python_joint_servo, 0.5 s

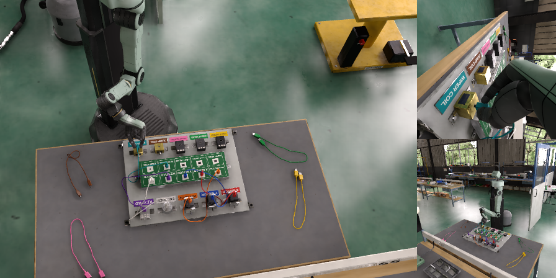R joints 65 -2 128 52 -98 -112, 408 -292 870, 55 -45 -70, 62 79 -2, 2, tips 20 41 149, 21 71 151, 8 54 75, -14 52 67. Torso joints 572. Base. Camera 1218 -895 2754, -27 40 -87, 74 67 8
arm.servo_j([1.136, -0.032, 2.229, 0.914, -1.713, -1.948])
arm.gripper.move(0.002)
arm.move_thumb(0.020, 0.041, 0.149)
arm.move_index(0.021, 0.071, 0.151)
arm.move_middle(0.008, 0.054, 0.075)
arm.move_ring(-0.014, 0.052, 0.067)
torso.move(0.572)
base.move(0.000, 0.000, 0.000)

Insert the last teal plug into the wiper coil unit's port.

arm.servo_j([1.161, 0.039, 2.193, 0.999, -1.786, -1.821])
arm.gripper.move(0.009)
arm.move_thumb(0.019, 0.035, 0.149)
arm.move_index(0.020, 0.076, 0.151)
arm.move_middle(0.008, 0.053, 0.078)
arm.move_ring(-0.014, 0.051, 0.070)
